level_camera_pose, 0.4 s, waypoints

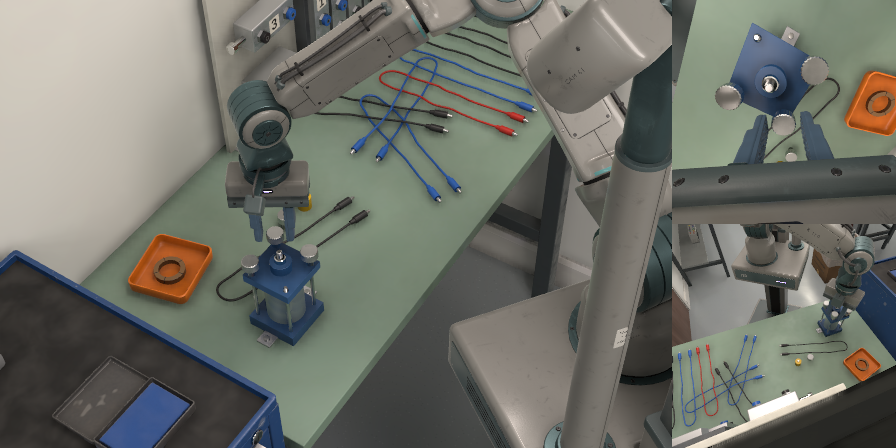R -146 1189 1075, 0 100 -1, -100 0 3, 34. Base. Camera 1336, -4 74 67, 100 5 0
R464797519500600499400500503034 B500500500

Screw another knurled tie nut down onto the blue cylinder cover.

R464797519501600500444500417034
